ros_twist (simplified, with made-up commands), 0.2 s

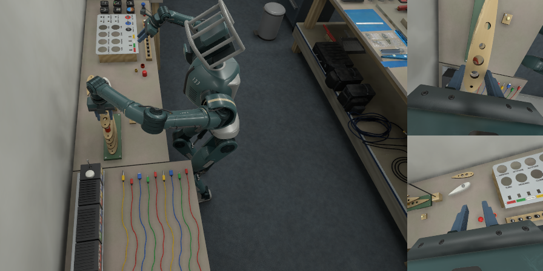R 362 -441 282, 67 -1 -74, 0 -100 0, 32. L 545 109 259, 0 0 -100, -100 -1 0, 44. Base. Camera 346 1002 1357, -18 -55 -81, -98 16 11

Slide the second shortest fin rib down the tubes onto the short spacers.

right_twist: {linear: {x: 0.000, y: 0.000, z: 0.000}, angular: {x: 0.00, y: 0.00, z: 0.00}}
right_gripper: {position: 0.032}
left_twist: {linear: {x: 0.003, y: 0.003, z: -0.037}, angular: {x: 0.00, y: 0.00, z: 0.00}}
left_gripper: {position: 0.030}
cmd_vel: {linear: {x: 0.000, y: 0.000}, angular: {z: 0.00}}
